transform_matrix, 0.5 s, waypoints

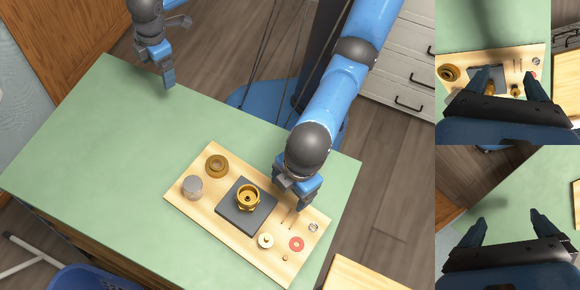R 544 -39 121, 0 0 -100, 0 100 0, 94. L 483 407 103, 0 0 -100, 0 100 0, 72. Camera 813 594 957, -28 -39 -88, -81 59 0
right matrix: -1.000 0.000 0.000 0.544 0.000 1.000 0.001 -0.039 0.000 0.001 -1.000 0.121; gripper: 0.094
left matrix: -1.000 0.001 0.001 0.483 0.001 1.000 -0.002 0.407 -0.001 -0.002 -1.000 0.103; gripper: 0.072

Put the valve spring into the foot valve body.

right matrix: -1.000 0.001 0.000 0.544 0.001 1.000 0.000 -0.039 0.000 0.000 -1.000 0.121
left matrix: -1.000 0.001 0.000 0.465 0.001 1.000 -0.003 0.489 0.000 -0.003 -1.000 0.068; gripper: 0.034
